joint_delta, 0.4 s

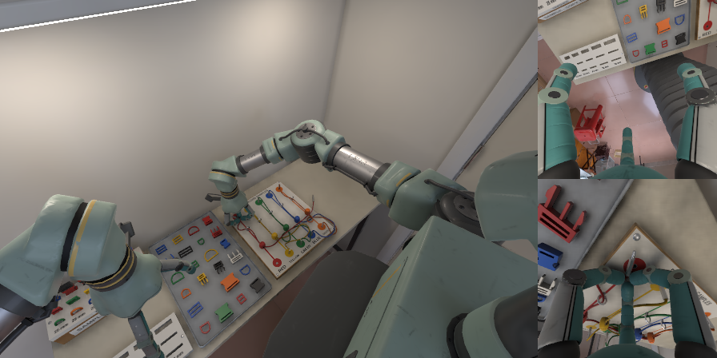R joints 83 21 -114 66 -107 84 -69, 561 -185 778, -12 -6 -99, -3 -100 7, 7, tips 0 -13 132, 11 6 132, -9 5 132. L joints 110 42 -93 120 -108 112 -48, 405 172 1070, 0 0 -100, 0 -100 0, 142, tips 0 82 147, 71 -41 147, -71 -41 147. Torso joints 365. Base. Camera 159 149 1537, 43 -54 -73, -78 -62 -1

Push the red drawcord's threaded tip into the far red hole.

R500500500500500500500508t500497500i503502500m495503500 B500500500
